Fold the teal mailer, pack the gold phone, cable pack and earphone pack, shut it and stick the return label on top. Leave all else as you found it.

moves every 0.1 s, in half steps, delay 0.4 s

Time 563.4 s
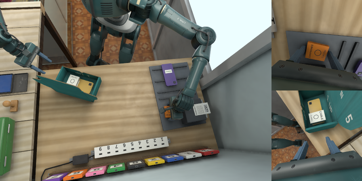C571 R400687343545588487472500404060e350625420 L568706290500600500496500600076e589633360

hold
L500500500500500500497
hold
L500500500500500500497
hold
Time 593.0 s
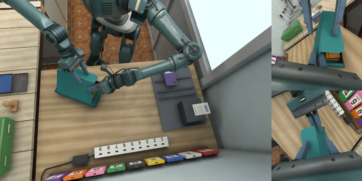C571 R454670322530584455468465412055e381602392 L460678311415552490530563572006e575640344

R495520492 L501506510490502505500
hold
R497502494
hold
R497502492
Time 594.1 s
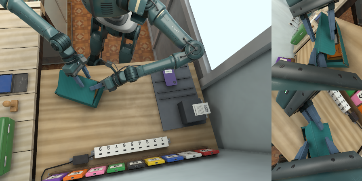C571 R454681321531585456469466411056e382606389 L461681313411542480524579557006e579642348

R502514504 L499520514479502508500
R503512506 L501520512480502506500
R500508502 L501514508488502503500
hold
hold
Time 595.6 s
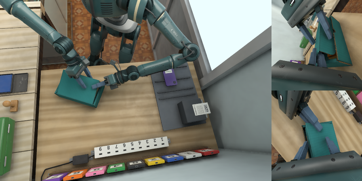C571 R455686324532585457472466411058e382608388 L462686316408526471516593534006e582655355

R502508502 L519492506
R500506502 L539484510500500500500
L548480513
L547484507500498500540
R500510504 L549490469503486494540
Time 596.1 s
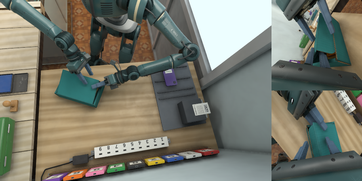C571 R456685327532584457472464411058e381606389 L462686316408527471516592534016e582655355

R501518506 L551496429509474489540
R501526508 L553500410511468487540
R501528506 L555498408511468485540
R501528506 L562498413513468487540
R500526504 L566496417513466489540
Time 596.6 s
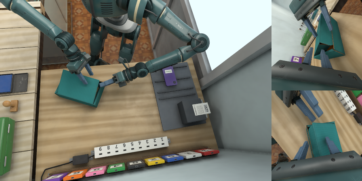C571 R456686328532584457472465411058e381606389 L474682316410529467517592536031e590644362

R500522502 L570494421511466489540
R500518500 L571492425511466491534
R500512500 L575492430513466491500
R500502500 L578492434513464493500
R498482500 L580490440512464495500
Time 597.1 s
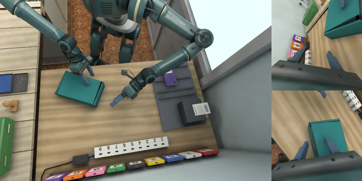C571 R457692329532584457473465410058e382610388 L491681292428544446514585551076e591639362

R494462499502500502460e497470512 L581490446512466495500
R473456493507502505460e494466517 L581490450514466495500
R452460487513504509460 L584490453514466497500
R434470482517504510460 L583490462514466499500
R426476481519504512461 L583490468514464499500
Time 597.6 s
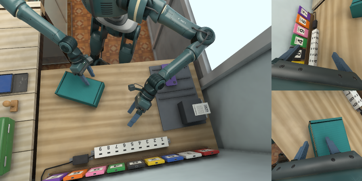C571 R457693330532585457472465410058e382611388 L512679274452556432501578563110e591637363

R424480481521504512500 L584490472512464501500
R424480481521504512500 L584492474512466501500
R422480482521504514500 L583492482514466501500
R428480483519504514500 L579492488514466503500
R457488490511504509500 L578494492515466505500
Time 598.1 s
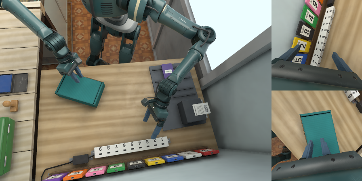C571 R443684326523591467472474408021e378606392 L535676263476566429481569570110e591636363

R485496495 L578496494515466505500
L574496501515466505500
L571496505515466507500
L569498509513466509500
L568498513513466509500
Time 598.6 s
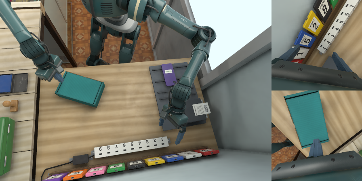C571 R424679322512598483471487405000e377607392 L557674258497575434457559568110e591635362

L564498518515468509500
L560502520515468511500
L557504523515468511500
L553504525515468511500
L549506527515470513500
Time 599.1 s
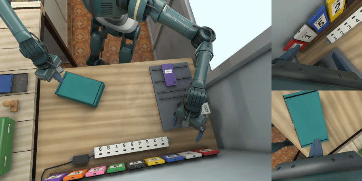C571 R424679321512598483470487405000e377607392 L577673260511583446432546557110e591635362

L547506529516470515500
L544508534516470515500
L538510536516470515500
L534510537516470517500
L530510537516472519500
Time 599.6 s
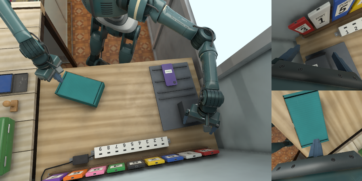C571 R424679321512598483470487405000e377607392 L592674267515591462413530539110e590635361

L526512538516472519500
L522512536514474517500
L512508523509484511500
hold
hold
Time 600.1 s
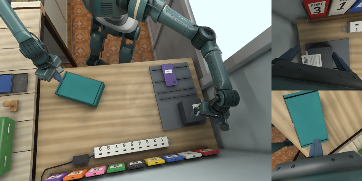C571 R424679321512598483470487405000e377607392 L602676277508598480402511516110e591635362

L500500500
hold
L502502504
L506506518507490509500
L511512533514480519500
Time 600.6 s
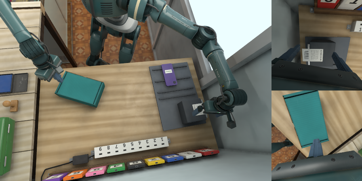C571 R424679321512598483470487405000e377607392 L605678282502599487400502503110e591634362

L512514539516474522500
L512514539514476521500
L507508525509486513500
hold
hold
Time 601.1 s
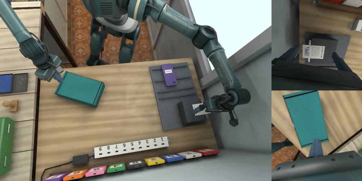C571 R424679321512598483470487405000e377607392 L606680287494600493400493494110e591634362

hold
hold
hold
L500500502
hold
L502500502
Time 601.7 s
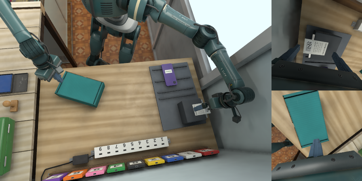C571 R424679321512598483470487405000e377607392 L607681291486599498402486484110e591634363

hold
hold
hold
L504518504499500506500
L507534505497498514500
L504540504498498516500
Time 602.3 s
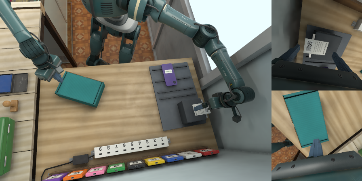C571 R424679321512598483470487405000e377607392 L608681291486599498402486484110e592633363

L498536500497500514500
L490526499497500512500
L486514497497500512500
L484506498499500508500
L484500498500500504500
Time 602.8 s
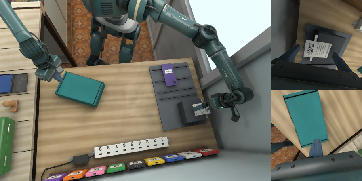C571 R424679321512598483470487405000e377607392 L608688292477597496404476484110e592634363

L490488499
L498478500
L500472500
L500474500
L496478498500500498500
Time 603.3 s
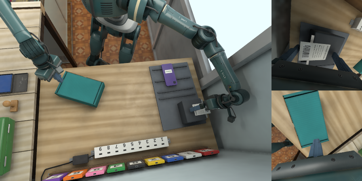C571 R424679321512598483470487405000e377607392 L604690291469595495406469484110e591635363

L492482499
L488484499500500496500
L486488497501500494500
L486492497501500494500
L488496497501500494487
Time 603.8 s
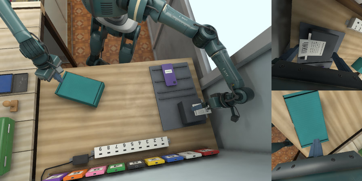C571 R424679321512598483470487405000e377607392 L604684291470595495406470484110e592634363

L498500500501500494500
L504504500502500496473
L508504501501500494500
L508504501499500494478
L508502501499500494500
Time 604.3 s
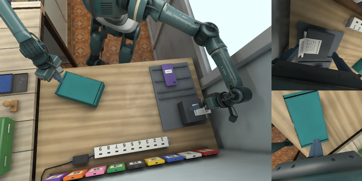C571 R424679321512598483470487405000e377607392 L601681291476597496404475484105e593632365

L508502501501500494481
L508502501501500494500
L508502501501500494481
L510500503501500494500
L512500503502500496481
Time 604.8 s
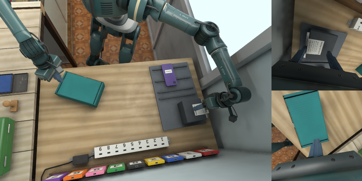C571 R424679321512598483470487405000e377607392 L603682291481598496403481484065e593631365

L514500503501500494500
L514498501499500494481
L514496503499500494500
L514498503501500494482
L514498503501500494500
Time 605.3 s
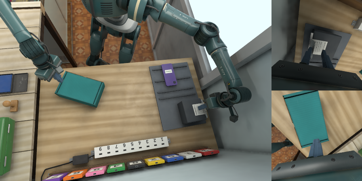C571 R424679321512598483470487405000e377607392 L606682292486599498402486483029e593632365

L514498501501500494500
L506498501
hold
hold
hold
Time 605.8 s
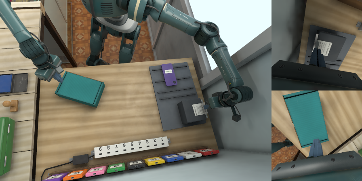C571 R424679321512598483470487405000e377607392 L610682292493600498402492483000e593631365

L496486498
L490468499
L478452496
L469452495
L478470496
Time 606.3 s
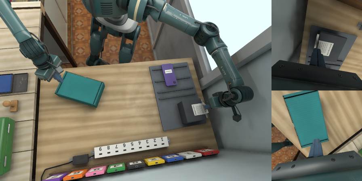C571 R424679321512598483470487405000e377607392 L610681292493600499402493483000e593631365

hold
hold
hold
L478482500500502504500
L452464505501504510500
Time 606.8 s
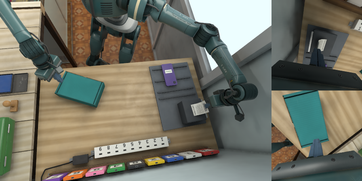C571 R424679321512598483470487405000e377607392 L605671292493600499402493483000e592632364

L422472508500506516500
L399492512502506522500
L387502515502508524500
L383504514502508524500
L383502516503508526500
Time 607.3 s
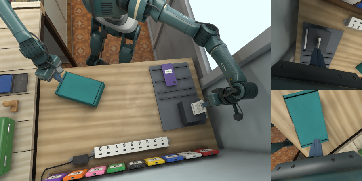C571 R424679321512598483470487405000e377607392 L598667292488599499402488485000e592632364

L385502515503508526500
L385502515501506526500
L385504515501506526500
L385504515503508526500
L385504515503508526500
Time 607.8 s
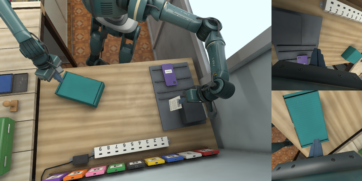C571 R424679321512598483470487405000e377607392 L567667296467594502406468492000e594628368

L387504517501508526500
L387504519501508526500
L387506519501508526500
L387506517501508526500
L389506519503508526500e479534470
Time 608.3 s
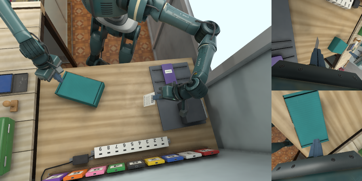C571 R424679321512598483470487405000e377607392 L536668300447584506415447498000e593630366

L390506521503508526500
L389508519501508526500
L392512521501508526500
L392512523501508526500
L392512523501508528500
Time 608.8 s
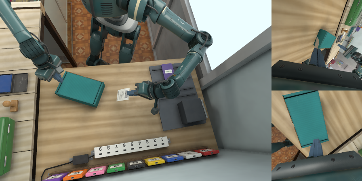C571 R424679321512598483470487405000e377607392 L505670305429569512431428503000e589639359

L394516523501508528500
L394518523501508528500
L396520522503510528500
L404518522503508526500
L439510514500504516500
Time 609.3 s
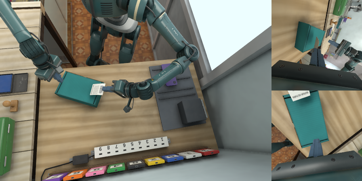C571 R424679321512598483470487405000e377607392 L474674311415549519451413507000e578653350

hold
hold
L502500500500500500500
R502502500 L500504500
R518512494 L500518500
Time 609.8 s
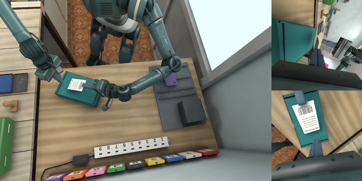C571 R424679321512598483470487405000e377607392 L452678316408531526470405509000e563668345

R533524489 L500532500
R541530488500498500500e532510475 L500538498
R541530488 L500536498
R533528491 L500530500
R523528494 L500524500
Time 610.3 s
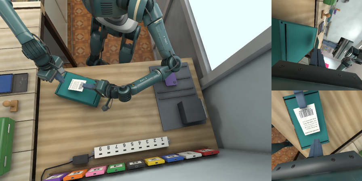C571 R427681320512598483470487405000e378607391 L452680316408531526470405509000e563669346

R514526495 L500514500
R508524497
R502522500 L500500500
R500520500 L500500500500500500510
R500512500 L500498500500500500509
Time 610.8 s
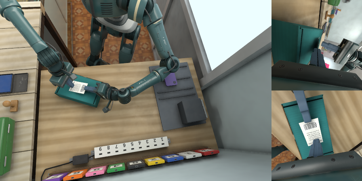C571 R435689318512598483471487405000e385611385 L452689316408531526470405509000e562672347

L506496497
L529494491
L555494484
L568498481
L566506481
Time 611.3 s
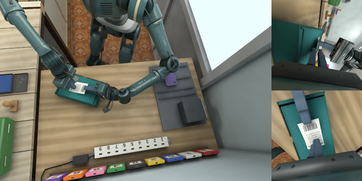C571 R436693318512598483471487405000e386614384 L452689316408531526470405509009e561673347

L543516488
L516524496
L500518500
hold
hold
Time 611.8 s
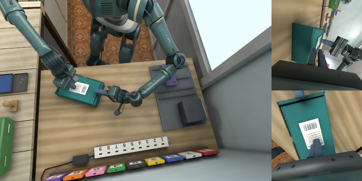C571 R436693318512598483471487405000e386614384 L467689312408531526470405509009e569669351

R510504495
R521504492
R535504488
R539506488
R541506488
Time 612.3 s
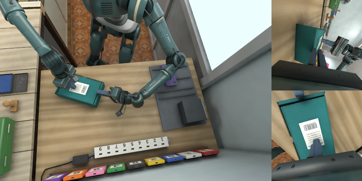C571 R436693318512598483471487405000e386614384 L468690312408530526472404509007e570670352

R541506488
R541506488
R541506490
R543506490
R539506488
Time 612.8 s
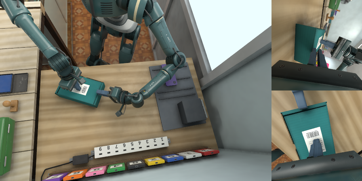C571 R444693316511598483471487405000e392615381 L468690312408530526472405509007e570670352

R526506483
R510506477
R501504474
R495504472
R484504481
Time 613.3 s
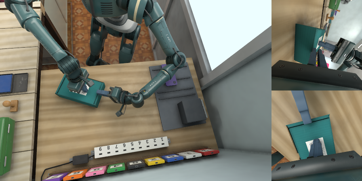C571 R452693313511598483471487405000e399616378 L468690311408530526472405509007e570670352

R471504495
R464506502
R462506506
R461506508
R461506508e475490511
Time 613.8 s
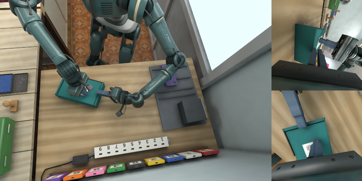C571 R452693309513598483471487405000e402619377 L468690311408529525472404509007e570670352

R460506506e479490510
R460506506
R461506508
R461506508
R461506508
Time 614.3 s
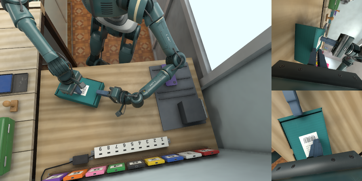C571 R443693311513598482471487405000e395618379 L467690311408529525472404509007e569670352

R463504508
R473496509
R485490516
R504492540
R514502561
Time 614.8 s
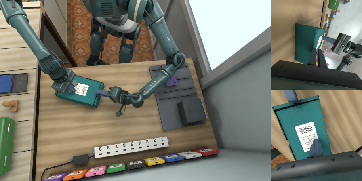C571 R435693313513598482471487405000e389616382 L467690311408529525472404509007e569670352

R510510543
R507512513
R516510496
R525504491
R533504489
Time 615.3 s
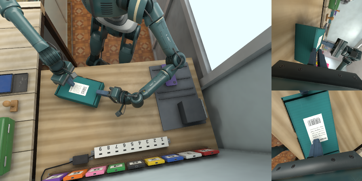C571 R434692323512598482471486405000e383612386 L467690311408529525472404509007e569670351

R533504489
R535504490
R535504490
R533504491
R533506491
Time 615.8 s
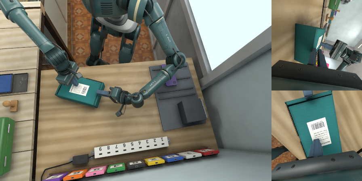C571 R439693322512598483471487405000e386612385 L468690311408530525472404509007e570670352

R535506490
R537506490
R537506488e531500489
R533506489e529502489
R523506492
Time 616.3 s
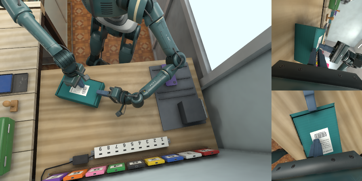C571 R448693320512598483471487405000e392613381 L468690311408530525472405509007e570670352

hold
hold
hold
R502478500 L498498502
R496452502500500498540 L500482502
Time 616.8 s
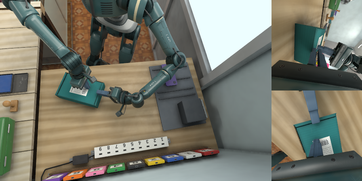C571 R454693318511598483471487405000e399614379 L468690311408530525472405509007e570670352

R467440509500500500540 L506464501
R440444524500500500540 L518452496500500500540
R421450530500500500540 L533442491500500500540
R411454533500500500540 L547434485500500500540
R409456535500500500540 L555432484500500500540
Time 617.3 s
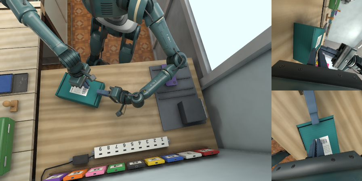C571 R454687318512598483471487405007e398611380 L468687311408531526471405509009e570669351

R417460534502500500540 L551434487500500500540
R448476521502500500532 L531460493500500500540
R482492506 L510488497500500500534
hold
hold
